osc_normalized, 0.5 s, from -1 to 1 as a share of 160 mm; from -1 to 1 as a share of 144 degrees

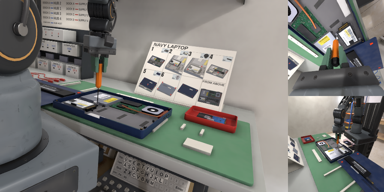R 423 204 154, 0 0 -100, -97 25 0, 18. Base. Camera -6 -317 257, 78 57 -27, 62 -78 12

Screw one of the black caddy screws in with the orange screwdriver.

[-0.024, -0.007, 0.001, 0.001, 0.000, 0.445, 0.82, 0.000, 0.000, 0.000]
